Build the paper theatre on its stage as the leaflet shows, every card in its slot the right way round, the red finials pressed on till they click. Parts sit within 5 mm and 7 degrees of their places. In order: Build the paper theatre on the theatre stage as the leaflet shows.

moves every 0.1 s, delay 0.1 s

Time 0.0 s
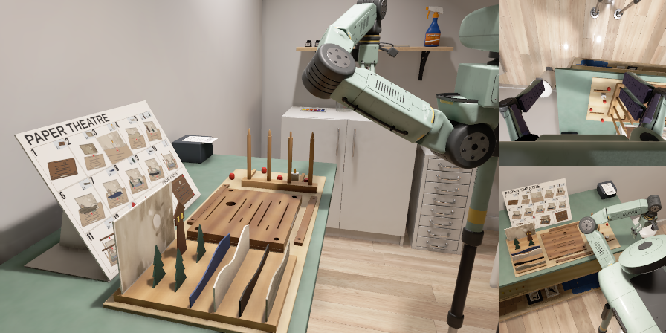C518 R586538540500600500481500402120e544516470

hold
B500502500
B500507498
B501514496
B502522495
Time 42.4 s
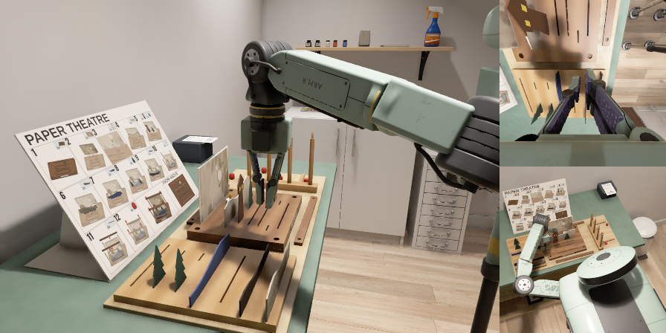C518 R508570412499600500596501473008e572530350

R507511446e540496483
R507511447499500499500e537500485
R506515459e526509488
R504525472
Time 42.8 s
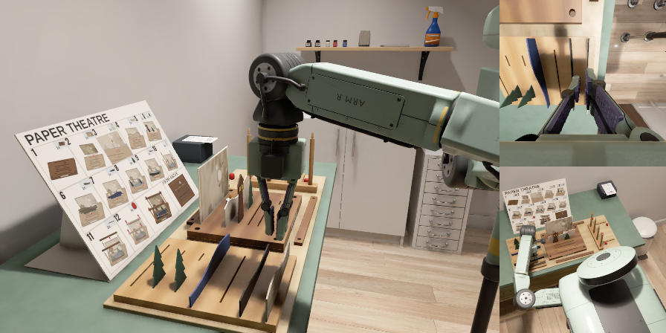C518 R511575391500600500596500473008e587531344

R502532487
R501537495
R500534499
R500524500
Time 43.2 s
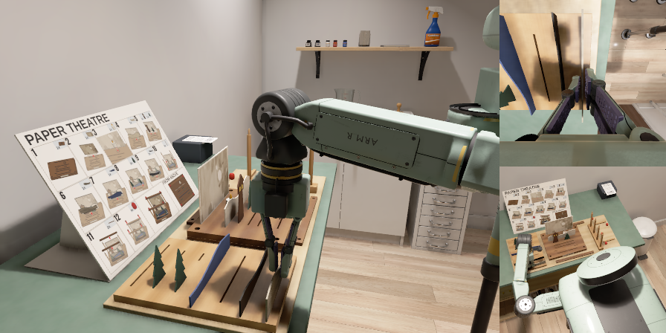C518 R512589387501600500596499473008e589538342

R500513500
hold
R500501500
hold
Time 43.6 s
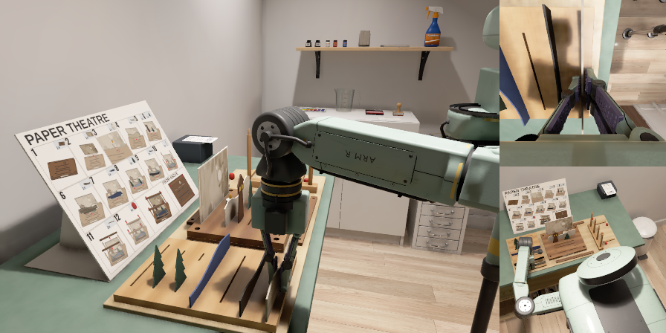C518 R512593387500600500596500473008e589540341

hold
R500500500500500500492
hold
hold
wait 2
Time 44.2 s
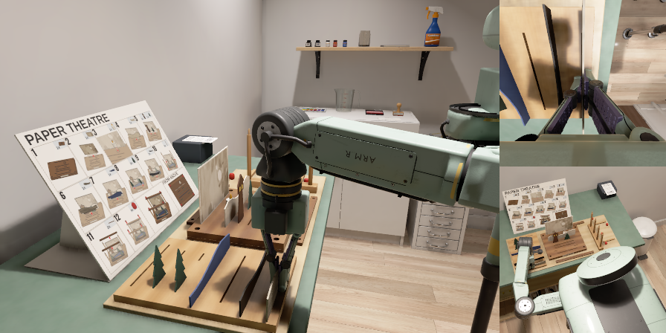C518 R512593387500600500596500473002e589540341

hold
R500495500
R500485500
R499477503
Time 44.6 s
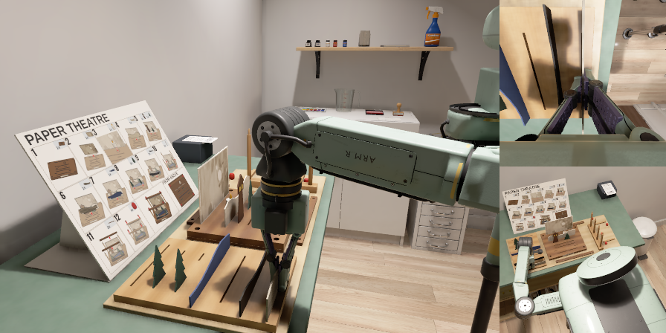C518 R512591387500600500596500473002e589539342

R499473508
R497476521
R496485537
R495493550
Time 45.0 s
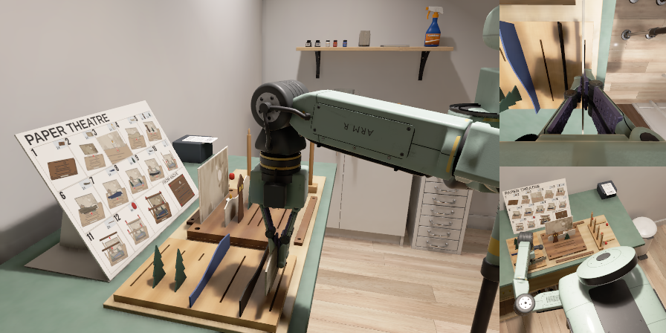C518 R511581393500600499596500473002e584533344

R494495557
R494495557
R494495559
R493496559
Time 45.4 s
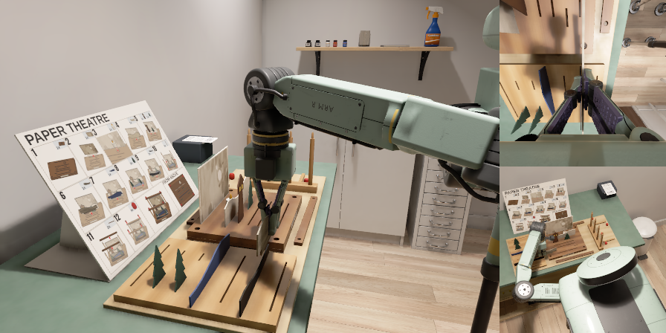C518 R508579416500600499596499473002e568528353

R493496559
R493496558501500501500
R494496558
R495502551
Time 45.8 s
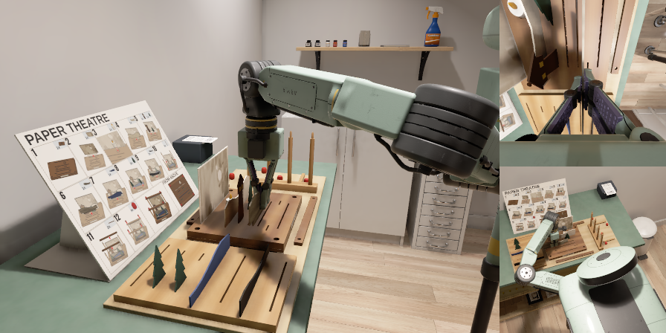C518 R505577440500600499596500473002e552524367

R496513539
R497519524
R499520511
R500515503
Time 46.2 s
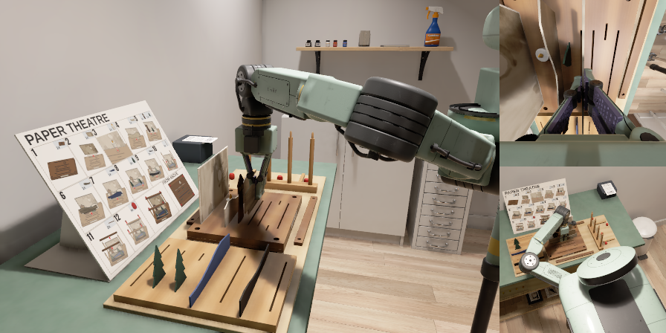C518 R503582455500600500596500473002e544526375

hold
hold
hold
R500504500
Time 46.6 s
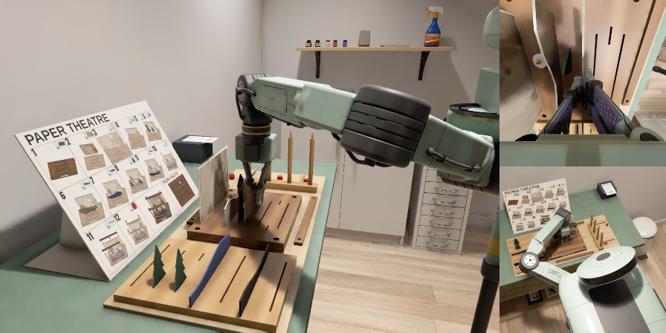C518 R503585455500600500596500473002e544527374

R500508500
R500510500
R500509499
R500508500
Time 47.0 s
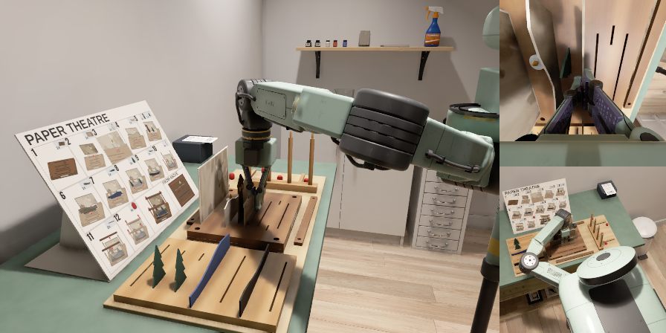C518 R503589455500600500596500473002e544528374

R500507500
R500505500
hold
hold
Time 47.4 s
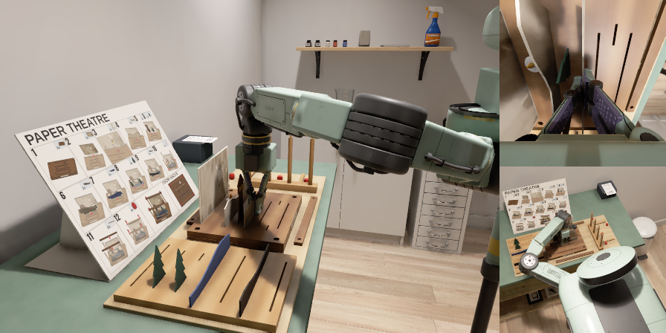C518 R503591455500600500596500473002e544529374

R500500500500500500514
R500500500500500500504
R500499500
R500492500
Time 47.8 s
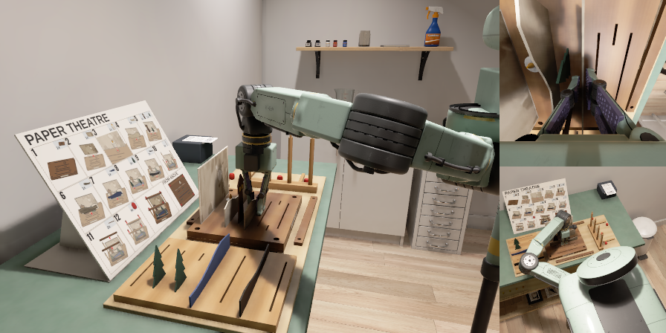C518 R503591455500600500596500473010e544529374

R500482500
R500468500
R499457499
R497451494
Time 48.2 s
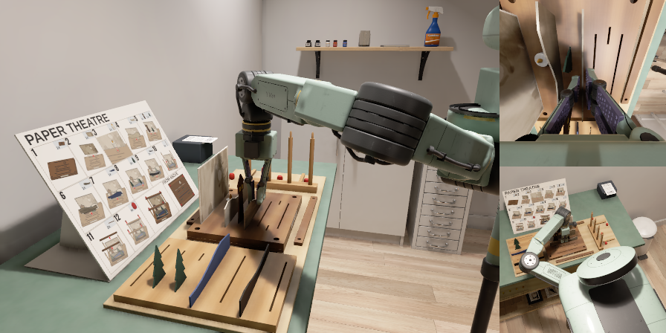C518 R503579455500600500596500473010e545524375

R496451488
R492458478
R488469467
R485487458
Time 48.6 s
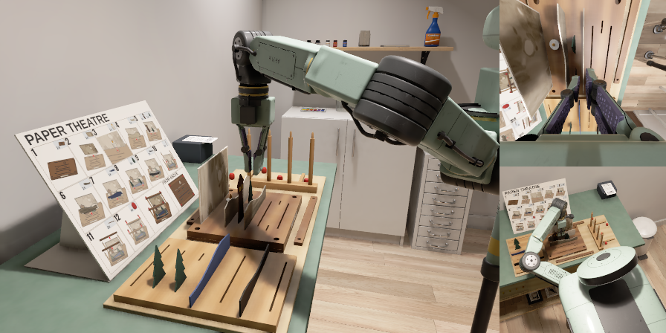C518 R500561446499600500596501473010e550518373

R482502452
R482513451
R482519451e514513479
R482521451
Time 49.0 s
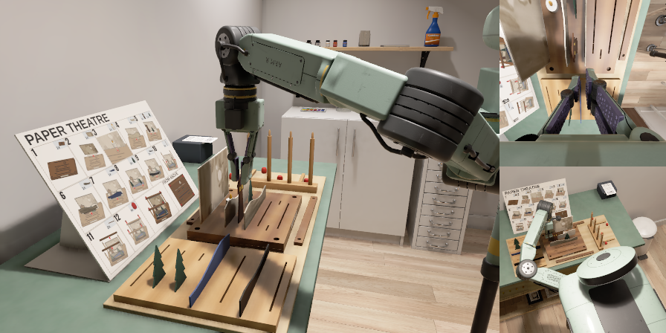C518 R493565426500600500596500473010e556523364

R482520452
R483519453
R484520456
R486524463
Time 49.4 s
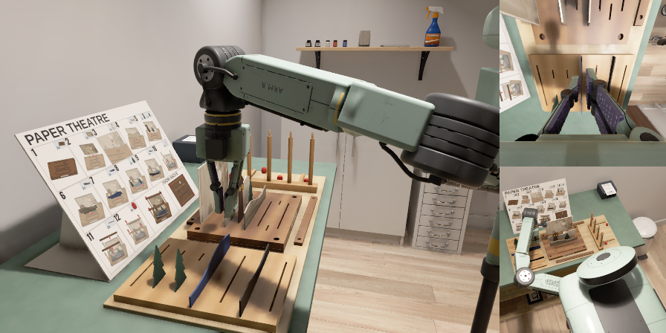C518 R486573406500600500596500473010e561529358

R490527475
R495531487
R499533496
R500526500
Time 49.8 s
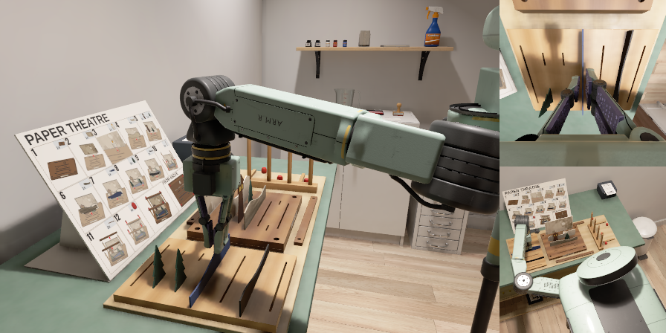C518 R484586400500600500596500473010e562536355

R500516500500500500500
R500508500
hold
hold
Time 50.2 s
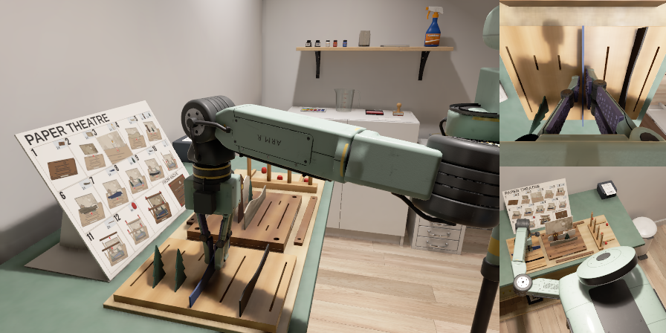C518 R484590400500600500596500473010e562538354

hold
R500500500500500500490
hold
hold
hold
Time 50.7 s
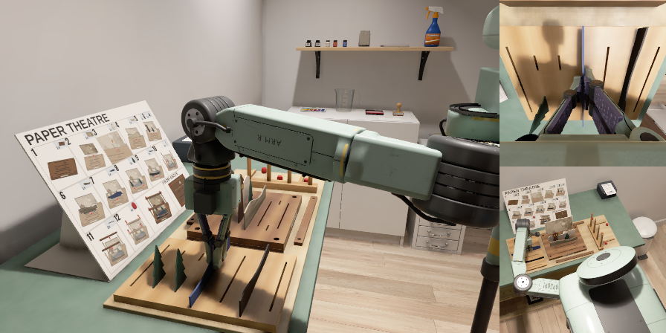C518 R484590400500600500596500473002e562538354

R500495500
R500486500
R501477503
R503470507
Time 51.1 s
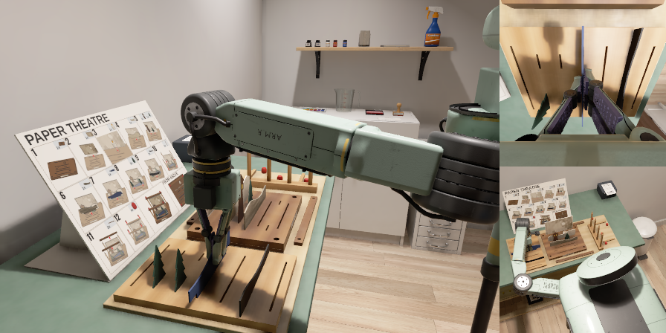C518 R484585400500600500596500473002e562536355

R508469517
R514473531
R519477543
R521481546
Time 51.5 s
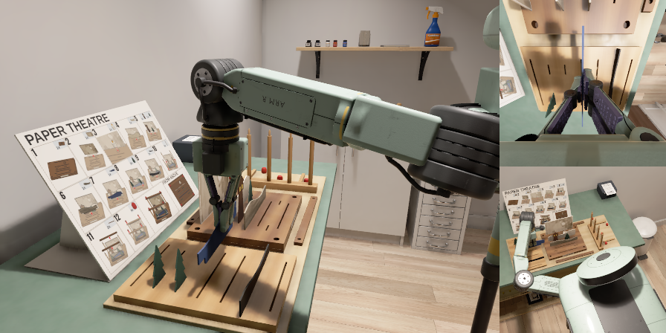C518 R489574411500600500596500473002e560529358

R523484548
R524489550
R523497550
R523503551
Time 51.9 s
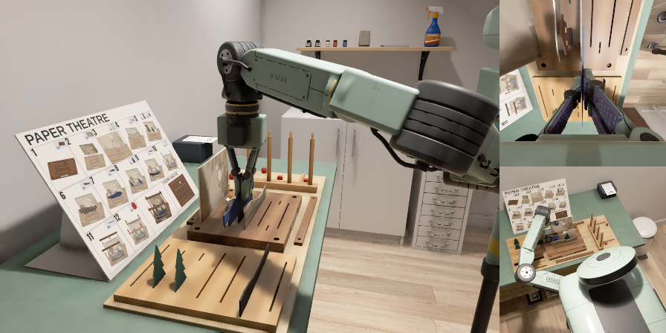C518 R498569432500600500596500473002e556524364

R523509551
R523514549
R520519542
R515522533
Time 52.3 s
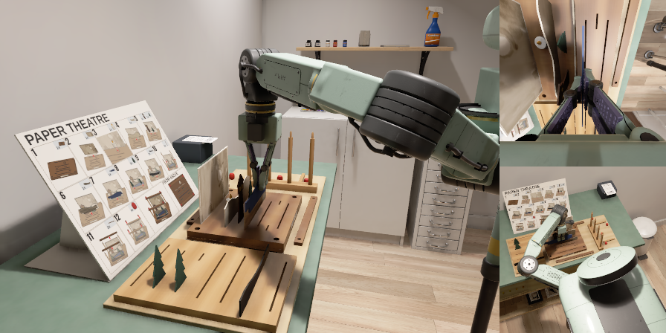C518 R507574452500600499596500473002e548522372

R510522522
R505520510
R502514503
R500507500
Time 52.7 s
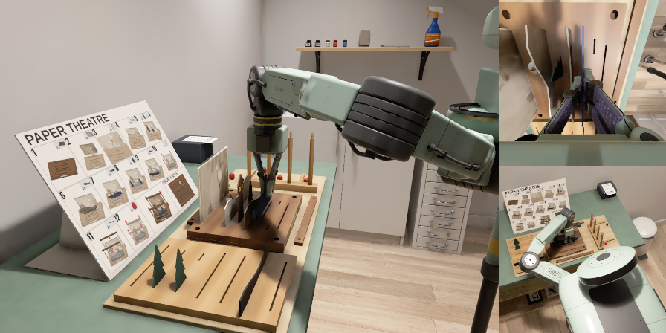C518 R510582458500600500596500473002e545525375

hold
hold
hold
R500502500501500500500
R500505500502500500500
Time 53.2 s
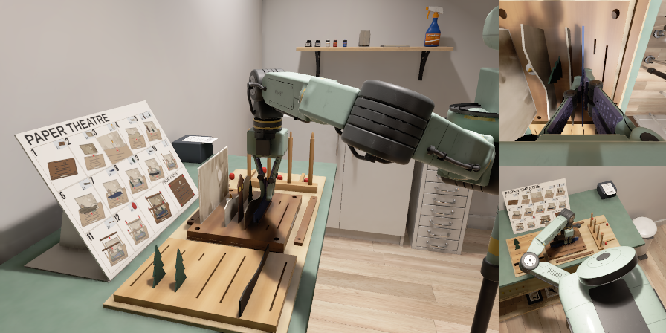C518 R509583458500600501596500473002e545526374

R500507499502500500500
R500508499
R500509500
R500509500
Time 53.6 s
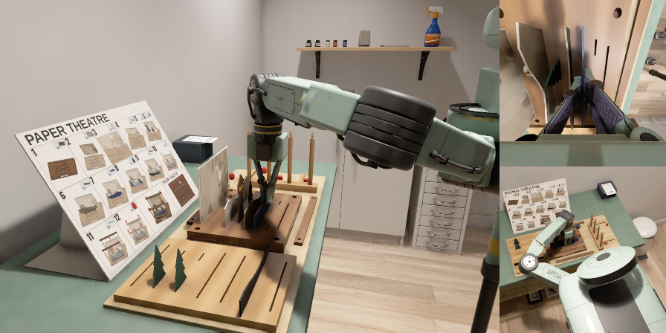C518 R510586458500600502596501473002e545527373

R500507499
hold
hold
R499502499500500500514
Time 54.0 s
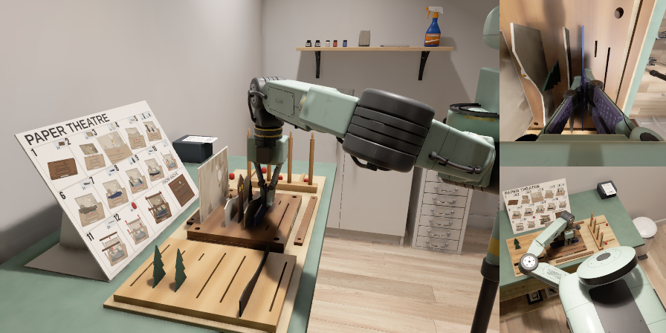C518 R510587458500600502596501473002e545528373

R499502498500500500504
R499497499
R500486500
R499474499
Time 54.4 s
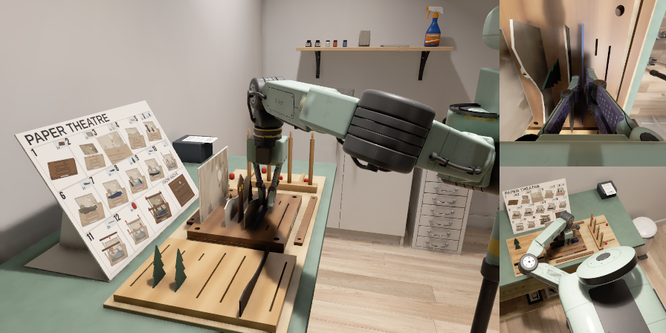C518 R509585457500600502596501473010e545527373

R497463496
R492459486
R485461474
R479466464
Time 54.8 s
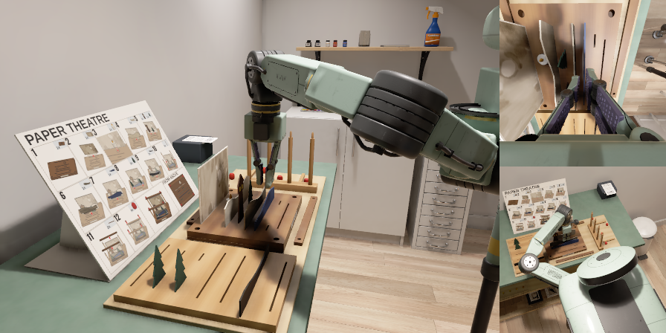C518 R506569452500600503596501473010e549522372

R476470460499500499500
R475480456e512496489
R473494453499500500500
R471504450
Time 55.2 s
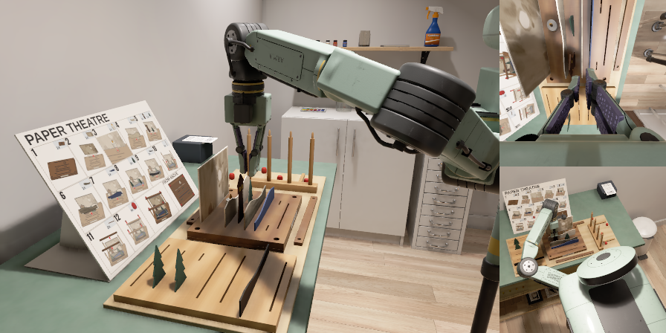C518 R496561434500600502596500473010e554521367

R470508450
R470508450499500500500
R471509450
R470509449498500501500
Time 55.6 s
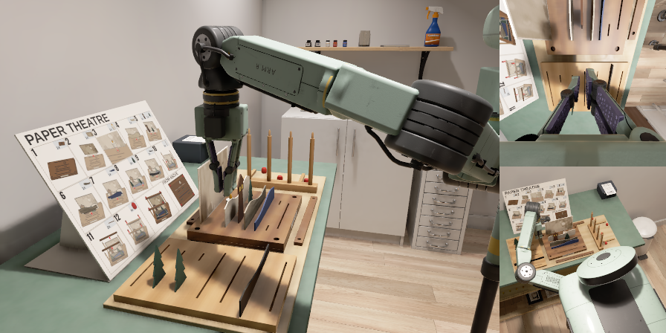C518 R484564413501600502596500473010e556526362

R470509451
R471509452
R474509456
R480516468
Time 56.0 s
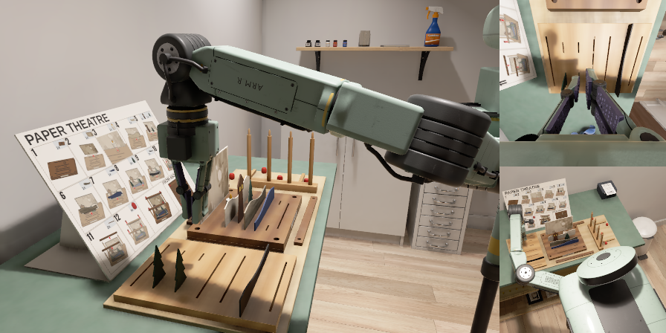C518 R473567393501600501596500473010e555529362

R487529480
R494539492
R498541497
R500535500
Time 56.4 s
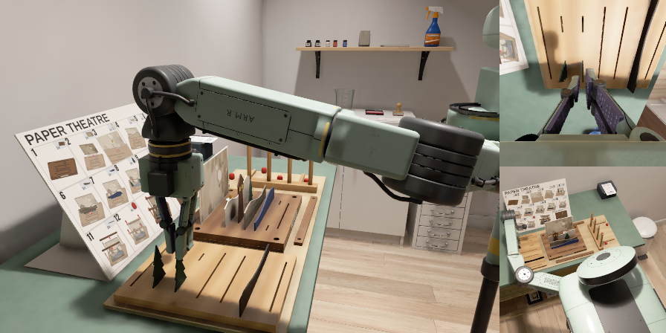C518 R470581387500600501596500473010e555536360

R500525500
R500514501
hold
R500501500
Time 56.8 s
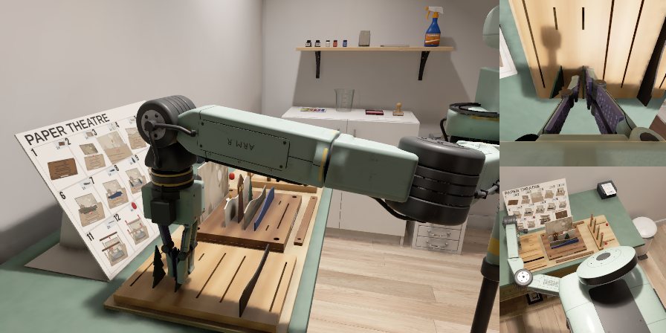C518 R470589387500600500596500473010e555540359

hold
hold
R500500500500500500490
hold
hold
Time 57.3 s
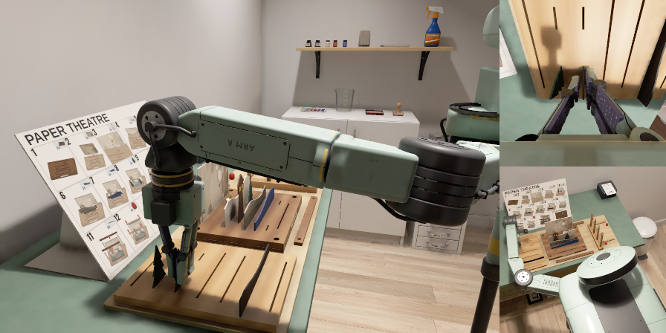C518 R470589387500600500596500473004e555540359

hold
R500495500
R500485500
R502477502
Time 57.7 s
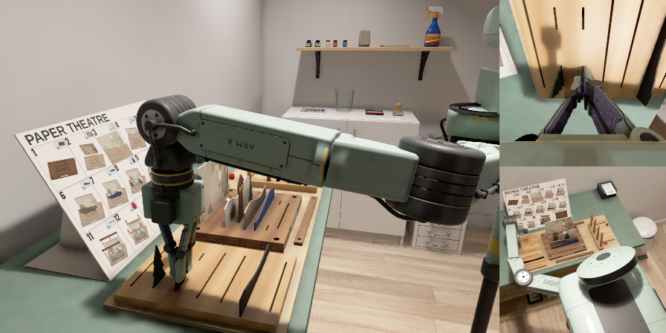C518 R470586387500600500596500473002e555538359

R507473504
R517478510
R530488519
R540497529
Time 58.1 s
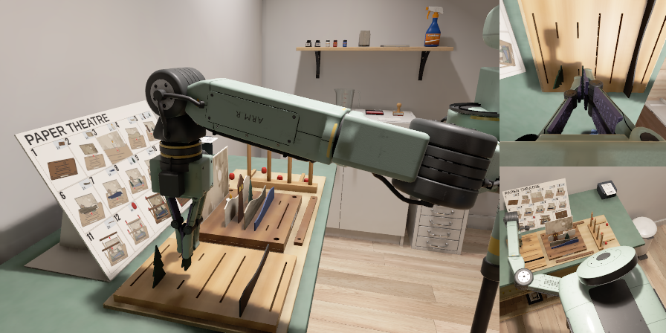C518 R477577392499600500596501473002e559534357

R543500535500500499500
R542501540
R540501544
R538501547
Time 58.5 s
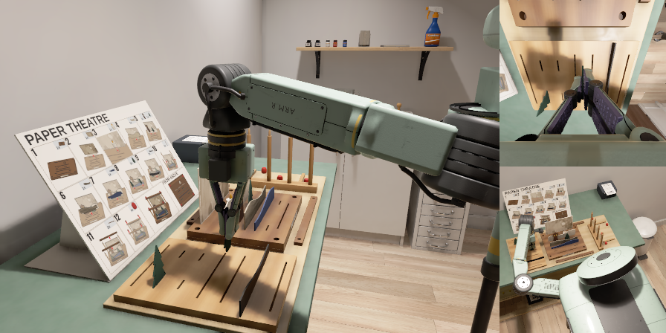C518 R494578408499600499596501473002e565532354

R535501548
R531502549
R525502547
R518505539
